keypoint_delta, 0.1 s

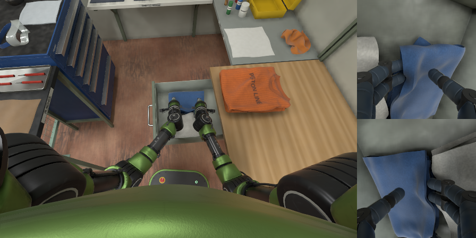R 117 886 467, -3 88 48, -10 47 -88, 34, tips 0 -26 145, 12 24 147, -12 25 147. L -21 888 475, 1 88 48, -13 -47 87, 34, tips 0 26 146, 12 -24 147, -12 -24 147. Base. Head 3 66. Camera 1590, 0 91 41, 100 0 0

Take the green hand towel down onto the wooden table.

R501495494501500500500503491t500499500i500501500m500501500 L500495493500500500501503491t500501500i500499500m500499500 B500500500
